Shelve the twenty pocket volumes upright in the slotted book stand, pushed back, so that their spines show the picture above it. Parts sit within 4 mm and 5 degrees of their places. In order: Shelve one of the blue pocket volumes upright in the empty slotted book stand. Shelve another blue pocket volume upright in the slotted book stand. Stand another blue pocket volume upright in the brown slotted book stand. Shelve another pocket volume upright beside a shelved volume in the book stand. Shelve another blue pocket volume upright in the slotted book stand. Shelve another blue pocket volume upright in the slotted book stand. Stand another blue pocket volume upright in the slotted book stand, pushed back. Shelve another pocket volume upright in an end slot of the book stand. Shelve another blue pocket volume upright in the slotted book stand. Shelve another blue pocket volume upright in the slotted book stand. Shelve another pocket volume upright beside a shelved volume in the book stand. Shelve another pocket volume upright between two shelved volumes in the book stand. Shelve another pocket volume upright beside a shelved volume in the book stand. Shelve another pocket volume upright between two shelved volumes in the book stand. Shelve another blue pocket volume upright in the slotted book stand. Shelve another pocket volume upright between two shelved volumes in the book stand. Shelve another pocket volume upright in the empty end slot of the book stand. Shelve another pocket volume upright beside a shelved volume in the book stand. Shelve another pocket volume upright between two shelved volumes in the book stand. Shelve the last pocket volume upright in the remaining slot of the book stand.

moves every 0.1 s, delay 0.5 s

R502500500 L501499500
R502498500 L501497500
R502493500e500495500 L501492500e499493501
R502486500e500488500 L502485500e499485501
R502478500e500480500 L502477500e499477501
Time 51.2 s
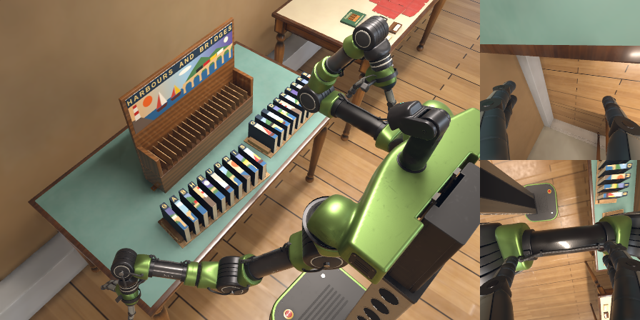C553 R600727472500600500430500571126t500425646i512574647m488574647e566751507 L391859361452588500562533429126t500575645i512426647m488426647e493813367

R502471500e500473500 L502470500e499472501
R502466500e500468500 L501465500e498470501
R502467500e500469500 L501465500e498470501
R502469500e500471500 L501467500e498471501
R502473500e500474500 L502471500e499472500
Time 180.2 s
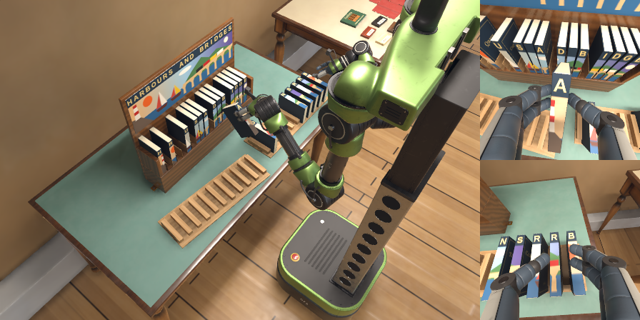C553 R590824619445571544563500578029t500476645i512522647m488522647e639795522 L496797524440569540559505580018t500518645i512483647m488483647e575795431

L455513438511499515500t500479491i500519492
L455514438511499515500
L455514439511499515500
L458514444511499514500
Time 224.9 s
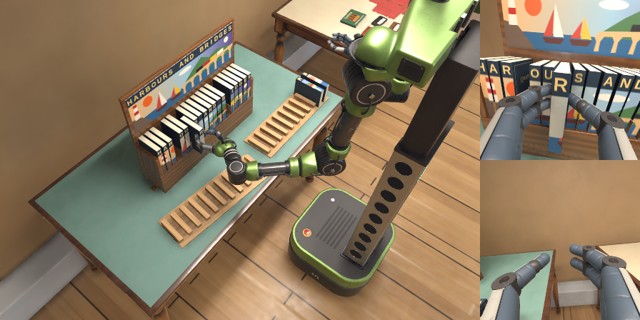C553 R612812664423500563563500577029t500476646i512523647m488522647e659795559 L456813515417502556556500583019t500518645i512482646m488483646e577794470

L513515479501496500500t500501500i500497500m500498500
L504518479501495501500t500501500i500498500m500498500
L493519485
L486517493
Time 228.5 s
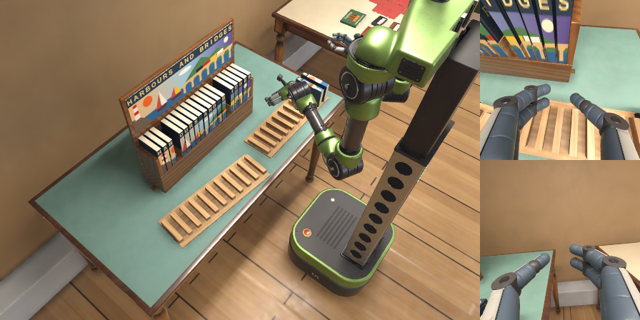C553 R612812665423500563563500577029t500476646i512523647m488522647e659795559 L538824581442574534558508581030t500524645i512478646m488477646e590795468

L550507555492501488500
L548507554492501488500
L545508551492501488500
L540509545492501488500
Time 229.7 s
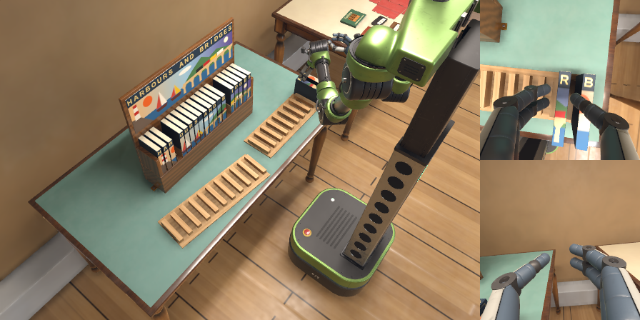C553 R612812665423500563563501577029t500476646i512523647m488522647e659795558 L578833624474596510562509578030t500524645i512478646m488477646e587782518

L501499499500500500500
hold
L500501499499500500500
L498510500496499495500
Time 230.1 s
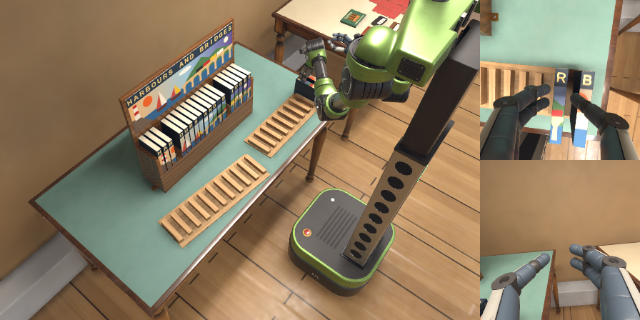C553 R612812665423500563563500577029t500476646i512523647m488522647e659795558 L579834624479598507563508577030t500524645i512478646m488477646e586781520

L496519501492499490500
L495524501489499486500
L496524500489499486500t500496500i500504500m500504500
L498519499492499490500t500495500m500510500
L499512498495499494500t500495500i500505500m500505500
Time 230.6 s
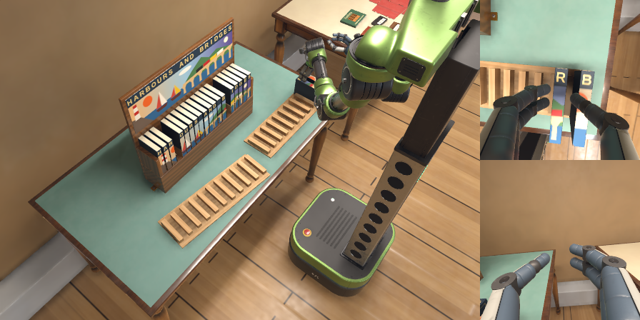C553 R612812665423500563563500577029t500476646i512523647m488522647e659795558 L579835624479598507563508577030t500524645i512478646m488477646e585780521

L500506498t500495500i500505500m500505500
Lt500499500i500501500m500501500
L501501498t500492497i500506498m500509497
L501497498501500500500t500484493i500513495m500516494
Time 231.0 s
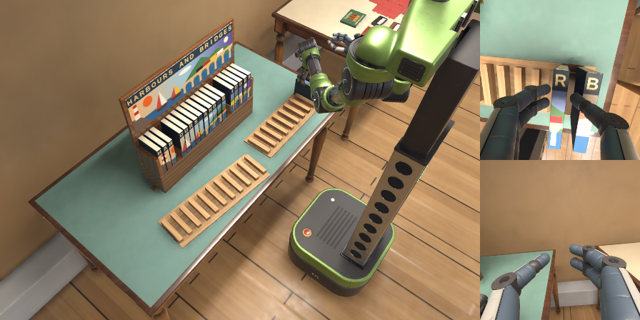C553 R612812665423500563563500577029t500476646i512523647m488522647e659795558 L578842625493600495564508577026t500522645i512479646m488479646e581774529

L501484498503500503500t500478490i500518493m500520492
L501468498505500506500t500479490
L501454497508500510500t500479490i500518493m500520492
L499447493511500514500
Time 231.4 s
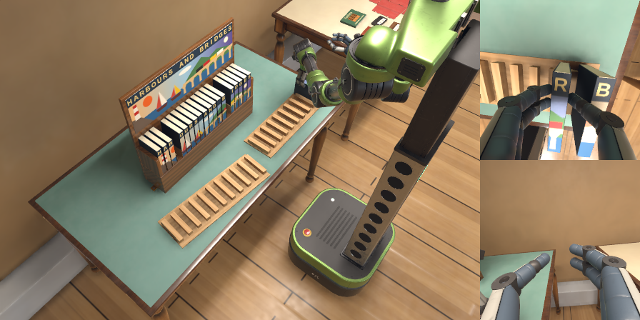C553 R612812664423500563563500577029t500476646i512523647m488522647e659795558 L577844625496600493563508577021t500519646i512481647m488481647e581773531

L491449483513500516500
L482455471514500517500
L471464458514500518500
L463473447514499518500
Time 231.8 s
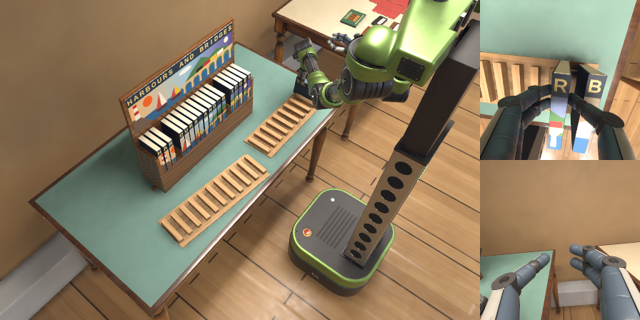C553 R612812665423500563563500577029t500476646i512523647m488522647e659795558 L578839625493600496563508577018t500517645i512482646m488482647e582776526

L457479441514499518500
L455482438514499518500
L455485437514500518500
L455487437514500518500
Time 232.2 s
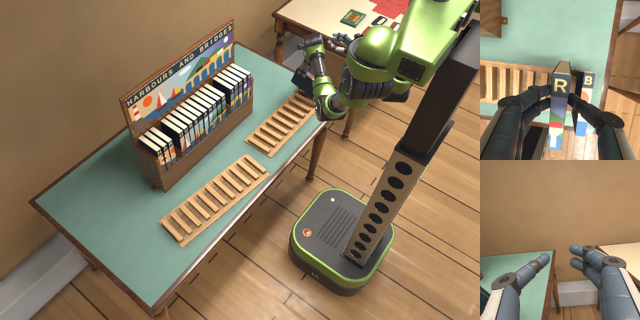C553 R612812665423500563563501577029t500476646i512523647m488522647e659795558 L574824620476597510562507578018t500517645i512482646m488482647e585785513

L455489437514500518500
L455490437514499519500
L455492437514499519500
L455493437514499519500
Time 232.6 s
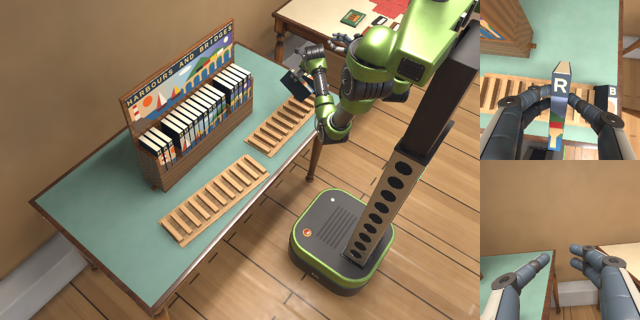C553 R612812665423500563563500577029t500476646i512523647m488522647e659795558 L560817603458587525560506580018t500517645i512482646m488482647e586793490

L455495437514499519500
L455496437514499518500
L455497437514499518500
L455498438514499519500
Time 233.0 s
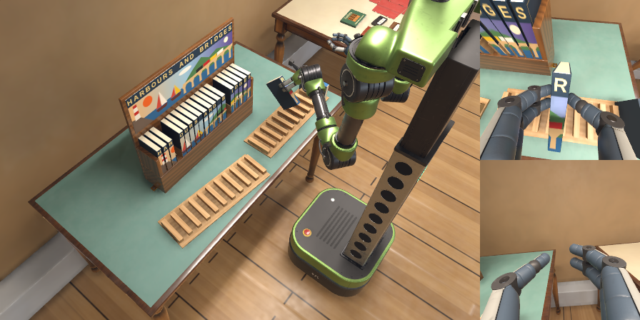C553 R612812665423500563563500577029t500476646i512523647m488522647e659795559 L545814584443573538559505580018t500517645i512482646m488482647e591795466

L458498442514499519500
L463498449515499519500
L472498463515499519500
L479498477515499520500
